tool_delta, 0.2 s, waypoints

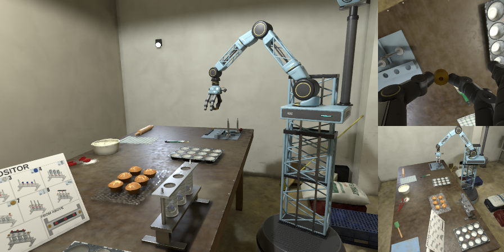R 210 255 2007, -1 100 -1, -68 -1 -73, 23, tips 0 -24 175, 30 94 176, 0 22 177, -30 94 177. Base. Camera 566, -1 20 98, 100 3 0

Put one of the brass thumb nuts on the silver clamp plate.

R500501500500500500485t500518493i500500500m500471488r500501500 B556502554
